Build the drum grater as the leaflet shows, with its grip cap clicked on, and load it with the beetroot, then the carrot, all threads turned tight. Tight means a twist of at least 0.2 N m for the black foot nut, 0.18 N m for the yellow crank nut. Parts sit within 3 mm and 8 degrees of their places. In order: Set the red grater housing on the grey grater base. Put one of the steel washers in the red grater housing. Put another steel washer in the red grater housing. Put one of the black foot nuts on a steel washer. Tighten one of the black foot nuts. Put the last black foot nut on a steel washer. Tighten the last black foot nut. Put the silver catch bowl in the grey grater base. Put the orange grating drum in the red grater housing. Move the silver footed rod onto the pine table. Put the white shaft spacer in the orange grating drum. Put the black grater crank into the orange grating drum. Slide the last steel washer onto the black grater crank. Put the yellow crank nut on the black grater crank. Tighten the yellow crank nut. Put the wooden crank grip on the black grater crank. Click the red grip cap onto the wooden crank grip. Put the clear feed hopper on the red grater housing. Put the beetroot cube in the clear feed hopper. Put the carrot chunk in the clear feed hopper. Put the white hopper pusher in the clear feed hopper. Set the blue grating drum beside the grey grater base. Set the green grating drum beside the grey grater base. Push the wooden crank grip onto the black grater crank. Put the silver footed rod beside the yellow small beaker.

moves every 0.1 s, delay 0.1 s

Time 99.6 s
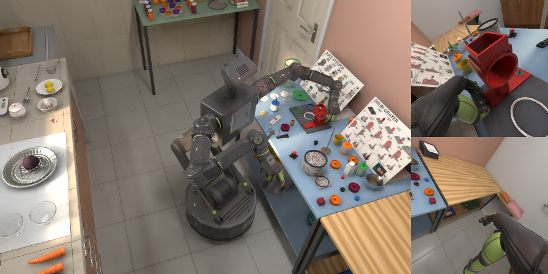C546 R573818493500600500573500431096t515488623i524605624m506606625r490540566l479539560e489800481 L690886661481598498490500600025t522473624i525434625m505432624r490458556l478459551e631813690

Lt493507500i499493500m501495501r500502506l500501504
Lt496502500r500501504
Li499500500l501501504
Lm500501500r500500502l501501504
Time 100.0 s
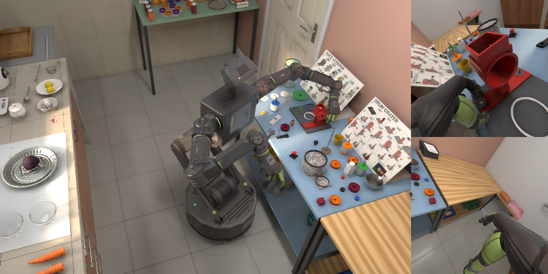C546 R573818493500600500573500431096t515488623i524605624m506606625r490540566l479539560e489800481 L690886661481598498490500600037t516479624i524427625m506427625r490460561l478460556e631813690

Lt499499500r500500502l501501504
Lr500500502
L499489499r500500502
L501471498r500500502
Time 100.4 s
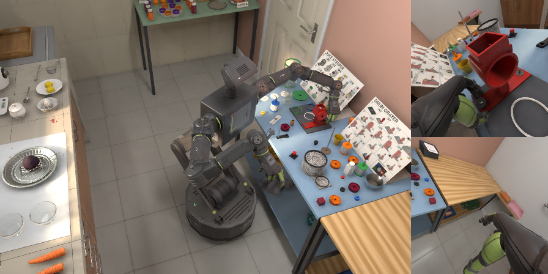C546 R573818493500600500573500431096t515488623i524605624m506606625r490540566l479539560e489800481 L690884660481598498491500600036t515479624i523428625m506427625r490460564l479461559e631813690

L503456501r500500502
L503450507
L504449512
L505448514
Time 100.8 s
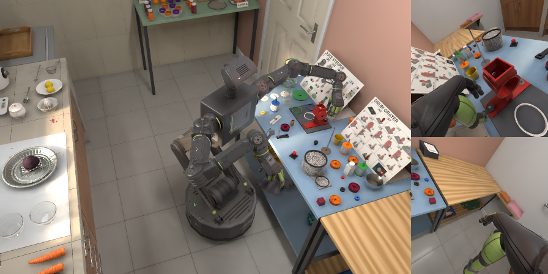C546 R572818493500600500573500431096t515488623i524605624m506606625r490540566l479539560e489800481 L692864663481598498490500600036t515479624i523428625m506427625r490460566l479461560e629810692

L503449509
L499449502500499500500
L493455489501498499500
L485466472501497497500
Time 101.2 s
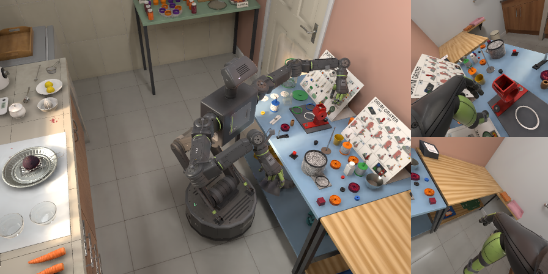C546 R573818493500600500573500431096t515488623i524605624m506606625r490540566l479539560e489800481 L693844663482598498489500599036t515479624i523428625m506427625r490460566l479461560e629808692

L479479459501497497500
L476490454500496497500
L476497451500496497500
L476499451500496497500
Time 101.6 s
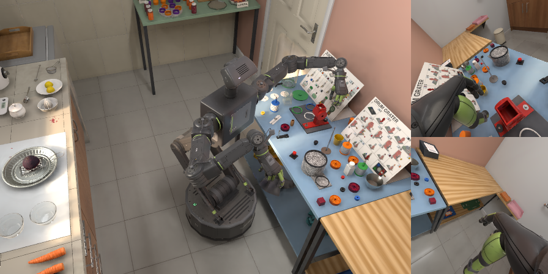C546 R572818493500600500573500431096t515488623i524605624m506606625r490540566l479539560e489800481 L684838645487599499483499599036t515479624i523428625m506427625r490460566l479461560e622805699

L477500451500496497500
L477500451500496496500
L476499451500496496500
L476499451500496497500
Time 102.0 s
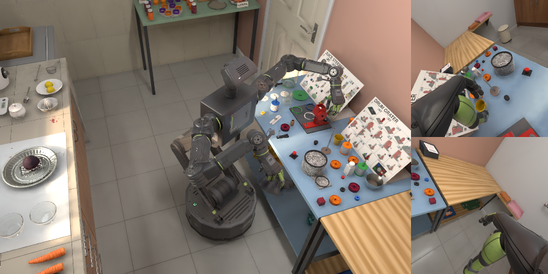C546 R572818493500600500573500431096t515488623i524605624m506606625r490540566l479539560e490800481 L675839624493600500478499597036t515479624i523428625m506427625r490460566l479461560e622805699

L477499452500496497500
L477499452500496497500
L477500452500496497500
L477502452500497497500
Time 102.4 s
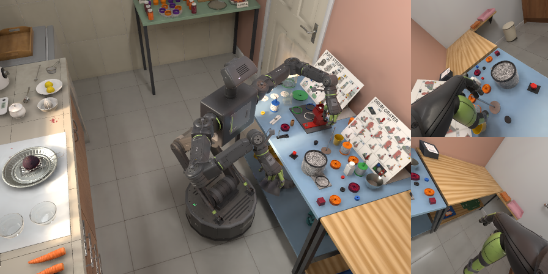C546 R573818493500600500573500431096t515488623i524605624m506606625r490540566l479539560e490800481 L665839603497600500472499596036t515479624i523428625m506427625r490460566l479461560e629808692

Re500500501 L477506452500498498500e522508472
L478512453500498499500
L484511465500499499500
L491506484
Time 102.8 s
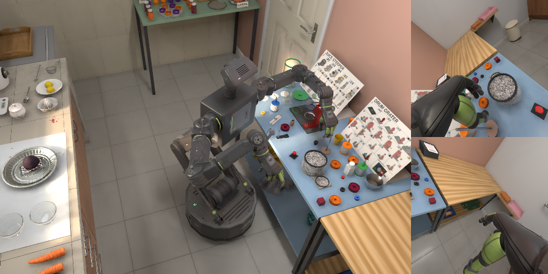C546 R573818493500600500573500431096t515488623i524605624m506606625r490540566l479539560e490800481 L657843584500600501470499595036t515479624i523428625m506427625r490460566l479461560e638811680

hold
hold
hold
hold
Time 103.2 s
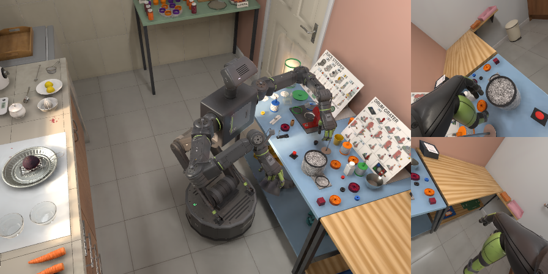C546 R572818493500600500573500431096t515488623i524605624m506606625r490540566l479539560e489800481 L657843583500600500470500595036t515479624i523428625m506427625r490460566l479461560e639811679

hold
B500500505
L499499500 B499501513
B498502523
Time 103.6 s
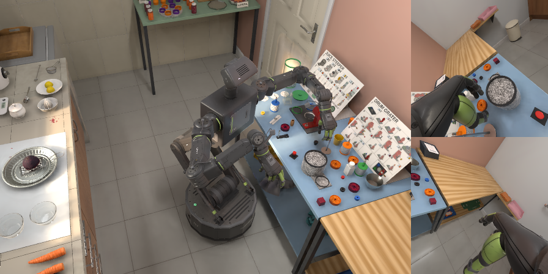C546 R574818493500600500574500432096t515488623i524605624m506606625r490540566l479539560e492800480 L657843585500600500468500595036t515479624i523428625m506427625r490460566l479461560e637811681

B498503531
B498504540
B497505548
B496506555
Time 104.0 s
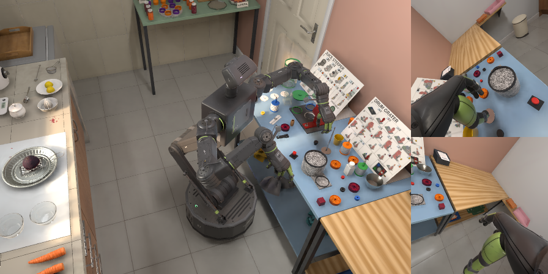C546 R587818502500600500581500441096t515488623i524605624m506606625r490540566l479539560e507800479 L659844602500600500457500591036t515479624i523428625m506427625r490460566l479461560e628811696

B495506562
B495506568
B495507573
B495507576
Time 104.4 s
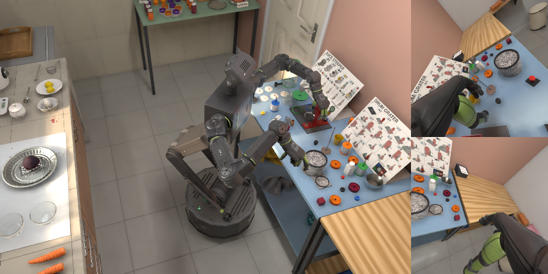C546 R607818520500600500591500459096t515488623i524605624m506606625r490540566l479539560e532800482 L657843633500600500440500580036t515479624i523428625m506427625r490460566l479461560e609811718

B494508579
B494508581
B494508582
B494507582
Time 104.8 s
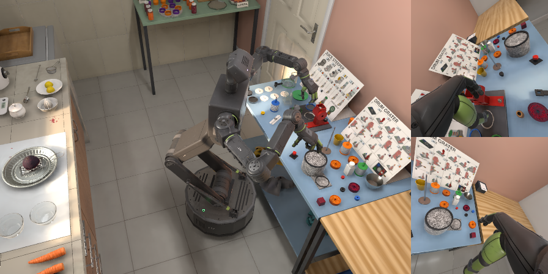C546 R626818546500600500598500482096t515488623i524605624m506606625r490540566l479539560e562800491 L647844668500600500423500563036t515479624i523428625m506427625r490460566l479461560e580811739

B494507580
B494507578
B495507575
B495507571
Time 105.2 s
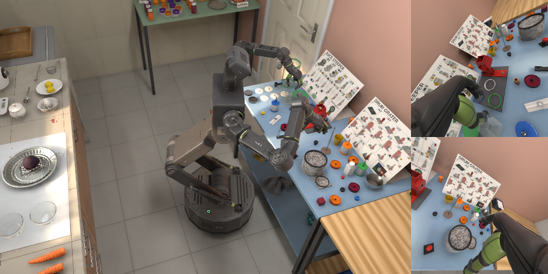C546 R637818575500600500600500505096t515488623i524605624m506606625r490540566l479539560e589800507 L629843699500600500410500544036t515479624i523428625m506427625r490460566l479461560e547811752

B495507565
B496506558
B497505551
B497504544
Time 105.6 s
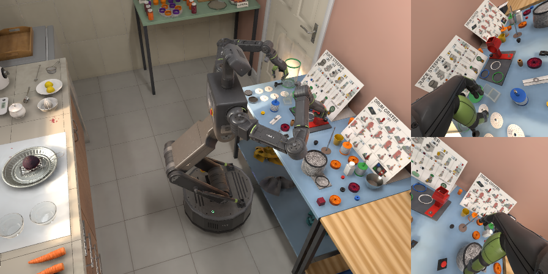C546 R641818599500600499597500523096t515488623i524605624m506606625r490540566l479539560e606800523 L611844719500600500404500527036t515479624i523428625m506427625r490460566l479461560e521811757

B497503536
B498502527
B499502518
B500501508
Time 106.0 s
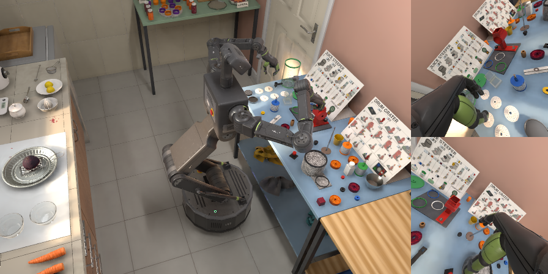C546 R641818611500600500595500532096t515488623i524605624m506606625r490540566l479539560e613800532 L602843727500600500402500518036t515479624i523428625m506427625r490460566l479461560e508812757

hold
hold
hold
hold
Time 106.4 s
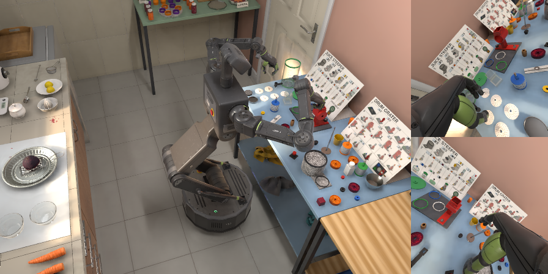C546 R642818611500600500595500532096t515488623i524605624m506606625r490540566l479539560e613800532 L602844728500600500402500518036t515479624i523428625m506427625r490460566l479461560e508812757

hold
hold
R507511483500507500500t500502501i500497501m500498500
R515523467500514500500t500512501i500485501m500488500
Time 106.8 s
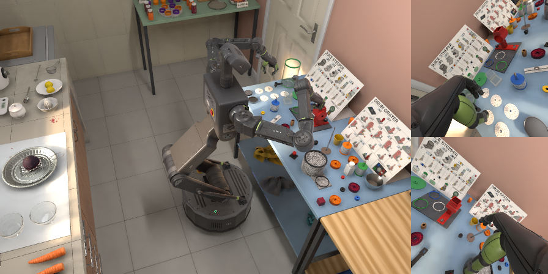C546 R643820609500600499596500528096t515488623i524605625m506606625r490540566l479539560e612801530 L601844728500600500402500518036t515479624i523428625m506427625r490460566l479461560e508811757

R518529459500517500500t500511501
R518528460500517500500t500513501i500489500m500488500
R518528461500517500500t500512500i500490500m500488500
R519528462500517500500t500512500i500489500m500488500
